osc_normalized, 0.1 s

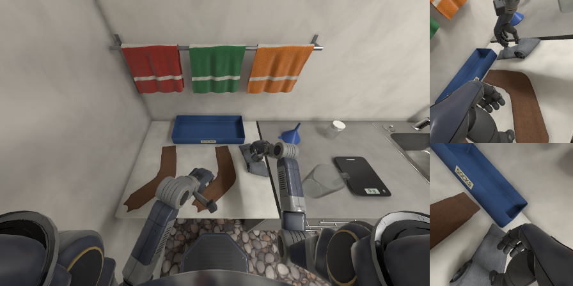R 523 -213 343, 4 1 -100, 96 29 4, 39, tips 15 20 124, 21 74 125, 4 74 125, -12 74 122, -27 77 109. L 330 40 401, 0 0 -100, -87 50 0, 46, tips 15 -16 124, 21 -77 125, 4 -77 125, -12 -78 122, -28 -80 109. Base. Head 0 52. Camera 108 -1 985, 62 0 -79, 0 -100 0

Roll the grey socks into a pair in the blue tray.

[-0.036, -0.012, 0.004, 0.011, -0.047, -0.002, 0.15, 0.000, 0.000, 0.000, 0.000, 0.000, 0.000, 0.000, 0.000, 0.000, 0.000, 0.000, 0.000, 0.000, 0.000, 0.000, 0.000, 0.000, 0.000, 0.000, 0.000, 0.000, 0.04, 0.000, 0.000, 0.000, 0.000, 0.000, 0.000, 0.000, 0.000, 0.000, 0.000, 0.000, 0.000, 0.000, 0.000, 0.000, 0.000, 0.000, 0.000, 0.000, 0.000]
